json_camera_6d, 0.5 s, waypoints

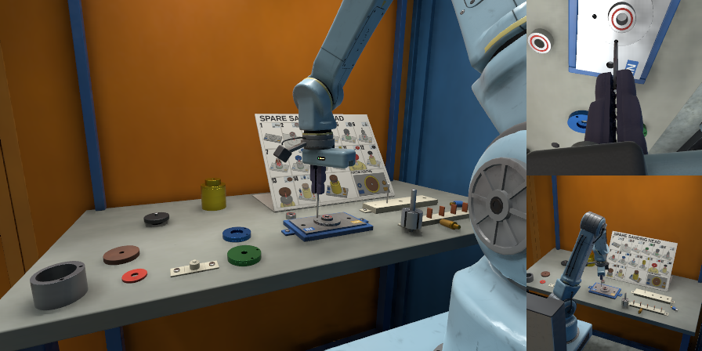R 118 27 583, 4 98 22, 69 13 -72, 2. Camera 229, -1 -98 -18
{"arm": {"position": [0.118, 0.027, 0.583], "rotation": [0.726, -0.178, 0.665, 0.687, 0.128, -0.716], "gripper": 0.002}}

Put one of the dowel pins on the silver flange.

{"arm": {"position": [0.118, 0.038, 0.584], "rotation": [0.726, -0.178, 0.665, 0.687, 0.128, -0.715], "gripper": 0.000}}
